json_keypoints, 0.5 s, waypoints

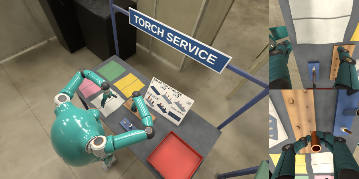R 463 -140 978, 1 0 -100, -100 1 -1, 15, tips 0 -16 145, 12 13 145, -12 20 147. L 341 94 988, -1 -1 -100, 100 -10 -1, 126, tips 0 75 145, 12 -74 147, -12 -74 147. Base. Camera 6 -566 2166, 41 41 -82, 70 -71 0
{"right": {"points": [461.6, -139.6, 1097.9, 480.1, -139.8, 978.0, 445.0, -139.5, 977.7], "thumb": [0.0, -15.5, 144.7], "index": [11.5, 13.1, 144.9], "middle": [-11.5, 20.3, 146.9]}, "left": {"points": [342.7, 95.3, 1108.1, 413.6, 87.4, 987.2, 268.2, 101.6, 989.2], "thumb": [0.0, 75.1, 145.5], "index": [11.5, -74.0, 146.6], "middle": [-11.5, -74.0, 146.6]}, "base": [0.0, 0.0, 0.000]}

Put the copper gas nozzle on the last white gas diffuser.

{"right": {"points": [329.1, -132.3, 1098.5, 339.7, -132.4, 978.6, 319.3, -132.2, 978.5], "thumb": [0.0, -6.9, 141.4], "index": [11.5, 10.4, 144.3], "middle": [-11.5, 9.1, 143.7]}, "base": [-0.2, 0.0, 0.000]}
